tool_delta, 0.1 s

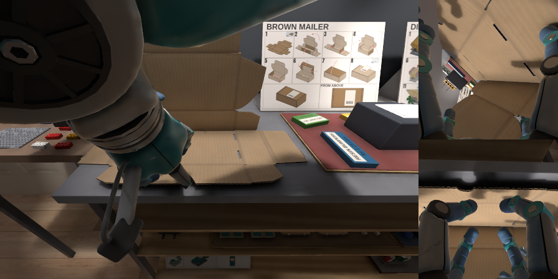R -67 172 179, 0 86 51, -72 -35 60, 40, tips 0 -27 123, 27 0 123, 0 27 124, -27 0 124. L -153 171 302, 74 65 -15, -66 75 -6, 126, tips 0 76 121, 78 0 120, 0 -78 120, -76 0 121. Base. Head 0 36. Camera 241, 0 58 81, 100 0 0

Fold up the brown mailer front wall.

R525486517494494500499i500500500m500500500r500500500 L500507509503501500500t500507496i500500500m500500500r504500502 B500500500 E500500
